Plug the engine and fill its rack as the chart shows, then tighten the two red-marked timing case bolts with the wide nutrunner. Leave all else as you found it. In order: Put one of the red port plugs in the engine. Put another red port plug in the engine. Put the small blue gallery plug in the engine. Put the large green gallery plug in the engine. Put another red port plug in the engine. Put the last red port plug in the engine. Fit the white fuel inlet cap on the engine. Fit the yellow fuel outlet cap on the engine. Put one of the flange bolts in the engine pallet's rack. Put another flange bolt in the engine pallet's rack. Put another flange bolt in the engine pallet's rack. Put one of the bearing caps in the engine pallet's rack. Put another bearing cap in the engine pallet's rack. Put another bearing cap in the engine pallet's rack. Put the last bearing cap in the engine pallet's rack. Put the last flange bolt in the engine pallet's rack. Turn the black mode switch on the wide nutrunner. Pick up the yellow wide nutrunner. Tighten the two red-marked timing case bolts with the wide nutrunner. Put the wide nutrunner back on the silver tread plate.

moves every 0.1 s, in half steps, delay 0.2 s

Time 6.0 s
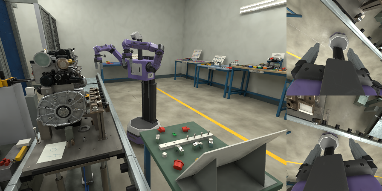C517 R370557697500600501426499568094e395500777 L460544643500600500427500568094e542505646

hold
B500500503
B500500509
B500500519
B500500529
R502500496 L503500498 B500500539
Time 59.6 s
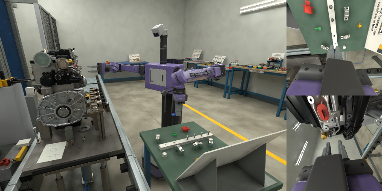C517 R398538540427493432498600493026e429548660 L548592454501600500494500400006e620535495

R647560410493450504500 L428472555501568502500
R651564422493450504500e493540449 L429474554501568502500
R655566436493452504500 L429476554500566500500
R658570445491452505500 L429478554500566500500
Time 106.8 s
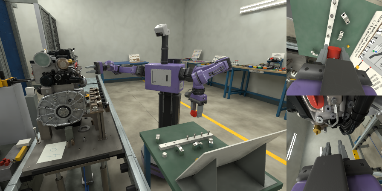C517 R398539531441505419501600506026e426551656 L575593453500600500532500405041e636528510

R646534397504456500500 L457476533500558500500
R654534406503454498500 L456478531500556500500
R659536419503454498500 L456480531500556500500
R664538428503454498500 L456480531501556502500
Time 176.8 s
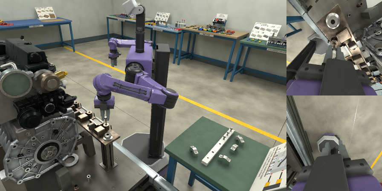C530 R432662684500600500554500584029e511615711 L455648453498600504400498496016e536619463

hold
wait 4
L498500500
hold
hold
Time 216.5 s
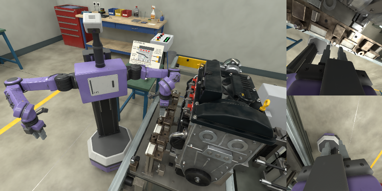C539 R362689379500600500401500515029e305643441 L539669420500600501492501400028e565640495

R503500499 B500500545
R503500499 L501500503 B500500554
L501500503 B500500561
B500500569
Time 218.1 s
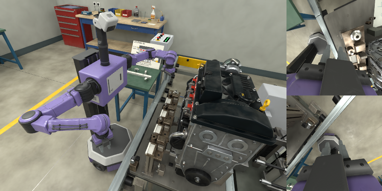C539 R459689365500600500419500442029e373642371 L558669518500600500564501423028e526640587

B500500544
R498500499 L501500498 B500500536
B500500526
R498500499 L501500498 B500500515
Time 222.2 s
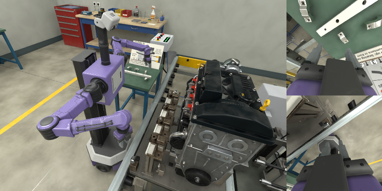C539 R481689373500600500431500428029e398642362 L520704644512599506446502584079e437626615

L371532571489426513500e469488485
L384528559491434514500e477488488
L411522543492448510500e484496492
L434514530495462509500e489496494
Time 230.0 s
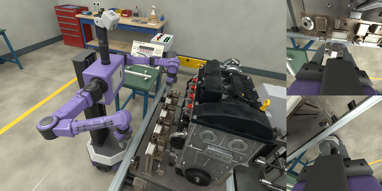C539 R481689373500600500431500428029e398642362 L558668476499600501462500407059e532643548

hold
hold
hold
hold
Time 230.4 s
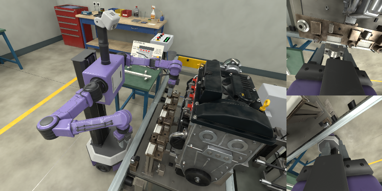C539 R481689373500600500431500428029e398642362 L560668472500600500465500406059e532644545

hold
hold
L501498503
hold
L501498503
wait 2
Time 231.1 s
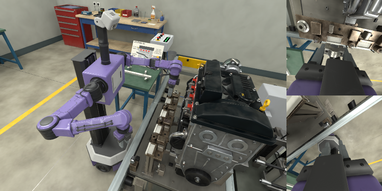C539 R481689373500600500431500428029e398642362 L560668472500600500465500406059e532644545

hold
L500516500
L500534500
L500560500
L500576500
L498578499
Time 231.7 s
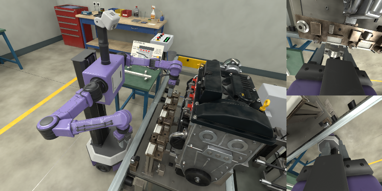C539 R481689373500600500431500428029e398642362 L560670472500600500465500406059e532647545

L498566499
L498546499
L500530500
L500516500
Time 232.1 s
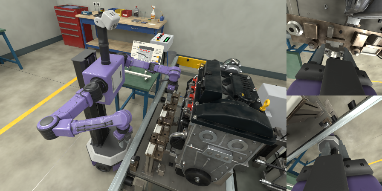C539 R481689373500600500431500428029e398642362 L560682472499600500465500406059e530656545

hold
hold
hold
hold
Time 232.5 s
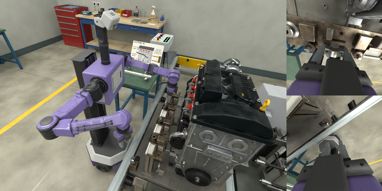C539 R481689373500600500431500428029e398642362 L560685472499600500465500406059e530658545

L500500500
L500502500
L500504500
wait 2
L499502502500500500511
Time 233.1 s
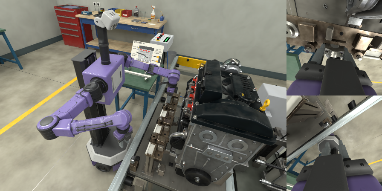C539 R481689373500600500431500428029e398642362 L560685472499600500465500406059e530658545

hold
hold
L500500500
L500498500
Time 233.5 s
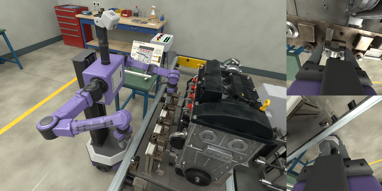C539 R481689373500600500431500428029e398642362 L560686472500600500465500406070e530659545

L500492500
L500480500
L500464500
L501446504
L506432519498502499500
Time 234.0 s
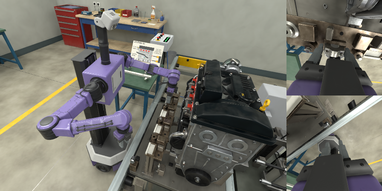C539 R481689373500600500431500428029e398642362 L560684472499600500465500406070e530657545

L514426539500504500500
L525432573500506500500
L532440601500510500500
L539452630500512500500
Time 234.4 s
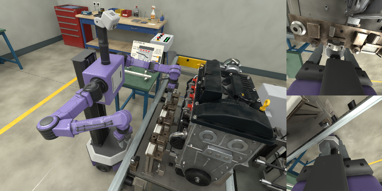C539 R481689373500600500431500428029e398642362 L561676474500600500464500407070e531652547

L538462651500514500503
L533472664500516500500
L527480671500516500506
L517488674502516501500
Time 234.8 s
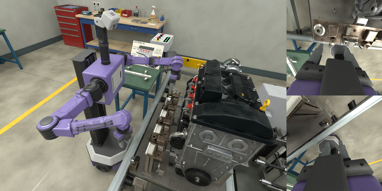C539 R481689373500600500431500428029e398642362 L567667495500600499458500409073e530645566

L506496674502516501500
L496504675502518501500e425484628
L485512675502518501500e414484624
L473522673502518501500e401488620
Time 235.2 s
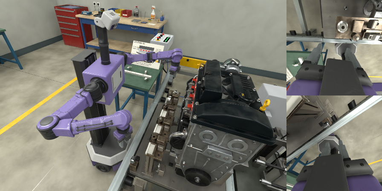C539 R481689373500600500431500428029e398642362 L570665522500600499450500413078e521643586

L464530670501518503500
L453540664501518503500
L444548658502518501500
L434556651502518501500
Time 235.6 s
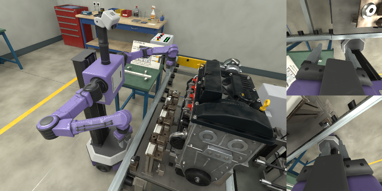C539 R481689373500600500431500428029e398642362 L566668549500600499441500419078e505642604

L426562644502516501500
L418570636500516500500
L412578628500516500500
L408586618500516500500
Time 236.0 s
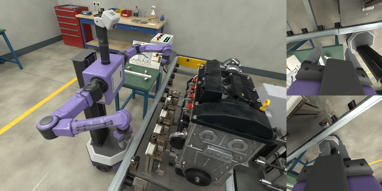C539 R481689373500600500431500428029e398642362 L557676570500600500435500424078e488639614

L403592608500516500500
L400598598499516502500
L397602589499516502500
L403600578500516500500
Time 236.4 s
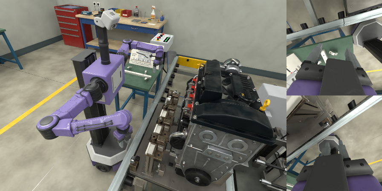C539 R481689373500600500431500428029e398642362 L541691591500600500427500431078e460629619

L412592564500514500500
L432572548
L451552531500506500500
L471530517
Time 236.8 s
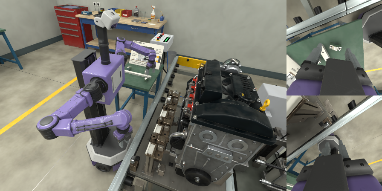C539 R481689373500600500431500428029e398642362 L526706604500600500422500438078e446627618

hold
hold
hold
hold
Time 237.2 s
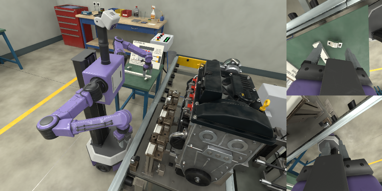C539 R481689373500600500431500428029e398642362 L522711606500600500421500439078e443627617

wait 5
L500514500
L498532499e512500502
L498552499
L498564499
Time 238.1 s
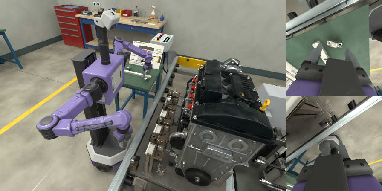C539 R481689373500600500431500428029e398642362 L521713606500600500421500439078e444627617

L498562499
L498552499
L498538499
L500528500
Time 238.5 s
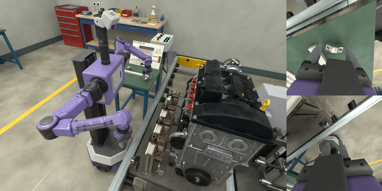C539 R481689373500600500431500428029e398642362 L521722606500600500421500439078e448629618

L500516500
hold
hold
hold
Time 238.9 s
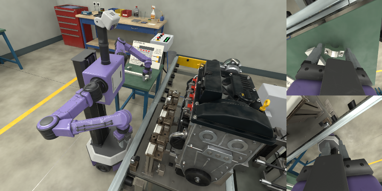C539 R481689373500600500431500428029e398642362 L521726606500600500421500439078e449630619

L500500500500500500460
L500500500500500500460
L500500500500500500460
L500500500500500500490
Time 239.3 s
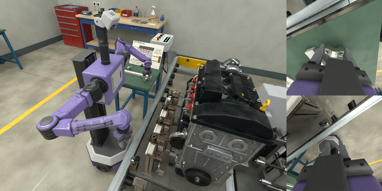C539 R481689373500600500431500428029e398642362 L521726606500600500421500439060e449630619

L500500500500500500490
L500500500500500500490
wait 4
L500490500
L500476500
L501454498
L501432496e479480493
L508410484500498500500
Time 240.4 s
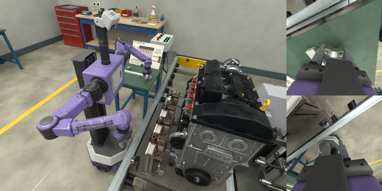C539 R481689373500600500431500428029e398642362 L521724606500600500421500439059e448630618

L515396469500496500500
L524388443500494500500
L534388421500490500500
L542390400499488502500
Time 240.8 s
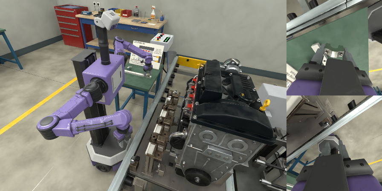C539 R481689373500600500431500428029e398642362 L523708603501600500422500438059e445627617

L548392388499486502500e566510513
L551394380499486502500e590512510
L551398374500484500500
L553404368498484499500
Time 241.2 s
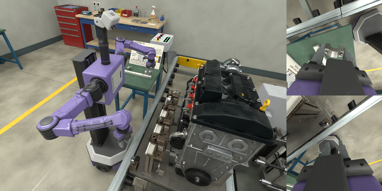C539 R481689373500600500431500428029e398642362 L530691587500600500426500433059e453628619

L552410364498482499500
L554416360498482499500
L553422355498482499500
L551430350498482499500
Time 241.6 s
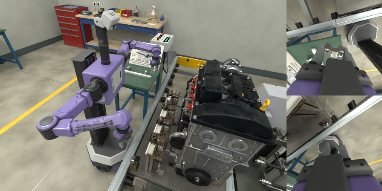C539 R481689373500600500431500428029e398642362 L538677566500600500433500426059e474634618

L548438345500484500500
L545448342500484500500e661516400
L542456339500484500500
L539466336498484499500
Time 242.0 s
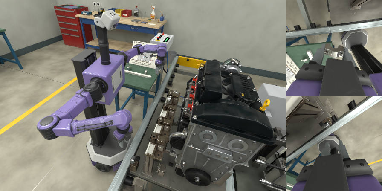C539 R481689373500600500431500428029e398642362 L546666543500600500440500420059e501641607

L535472334499484497500
L529482332499486497500
L523488332499486497500
L516496329498486499500
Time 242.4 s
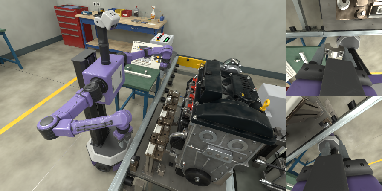C539 R481689373500600500431500428029e398642362 L552662520500600500446500416059e516640593

L509500329498486499500
L503506329498488499500
L497510329499488497500
L490516331499488497500
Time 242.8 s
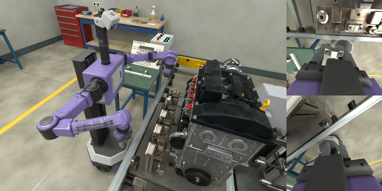C539 R481689373500600500431500428029e398642362 L555661490499600500454500411059e530638564

L483518331499488497500
L476522333498490499500
L471524335498490499500
L468526349498492499500
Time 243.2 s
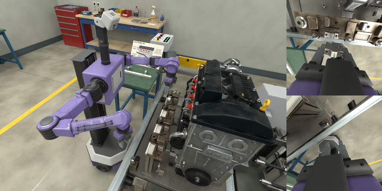C539 R481689373500600500431500428029e398642362 L553663464500600501460500408059e532641538

L470522369498492499500
L475520398
L483514428498496499500
L491510459
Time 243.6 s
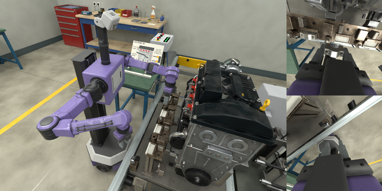C539 R481689373500600500431500428029e398642362 L548666443499600501464500407059e527643520

hold
hold
hold
hold
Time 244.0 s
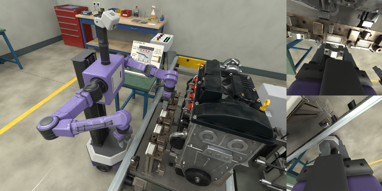C539 R481689373500600500431500428029e398642362 L547668436500600500465500406059e522643511

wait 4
L502498501
hold
hold
hold
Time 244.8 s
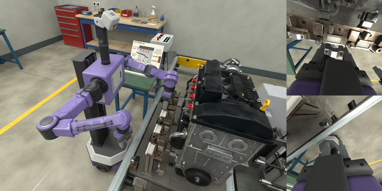C539 R481689373500600500431500428029e398642362 L547668436500600500465500406059e522644510

L499516502
L499534502
L497560501
L498576499
L498576499
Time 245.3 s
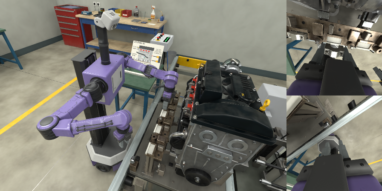C539 R481689373500600500431500428029e398642362 L547669436500600500465500406059e522645511

L498566499
L498546499
L500530500
L500516500
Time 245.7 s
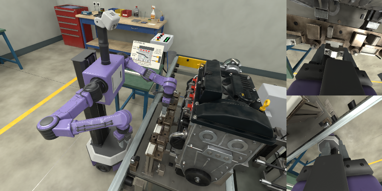C539 R481689373500600500431500428029e398642362 L547682436500600500465500406059e520656511

hold
hold
hold
hold
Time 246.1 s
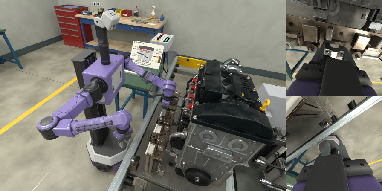C539 R481689373500600500431500428029e398642362 L547685436500600500465500406059e520658511

hold
L499502502
hold
L500504500
hold
L500502500500500500511
hold
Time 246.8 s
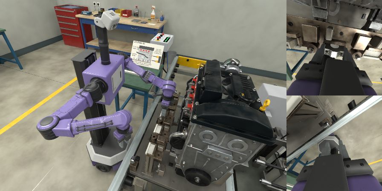C539 R481689373500600500431500428029e398642362 L547685436500600500465500406059e520658511

hold
hold
L500498500
L500490500
